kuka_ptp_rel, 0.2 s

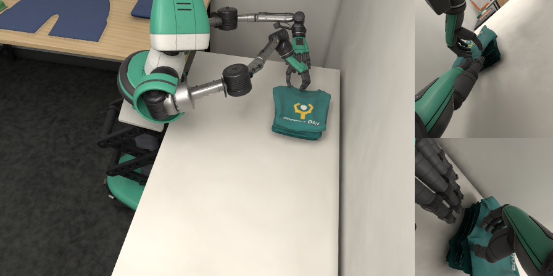R joints 121 -9 -100 59 66 -98 72, 626 59 87, -6 -35 -93, 97 -25 3, 36, tips 15 21 124, 21 72 125, 4 73 125, -13 73 122, -28 75 109. L joints 93 45 -65 56 126 -86 -79, 636 232 43, 1 -28 -96, -2 96 -28, 29, tips 55 -104 75, 27 -143 97, 4 -153 102, -18 -145 98, -40 -123 85. Torso joints 119. Base. Camera 349 -1288 1268, -5 65 -75, 100 7 0

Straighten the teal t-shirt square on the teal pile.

R: PTP_REL {A1 -0.43, A2 -0.52, A3 -0.61, A4 -0.27, A5 -0.65, A6 -0.10, A7 0.41}
R: GRIP(36.4)
L: GRIP(29.1)
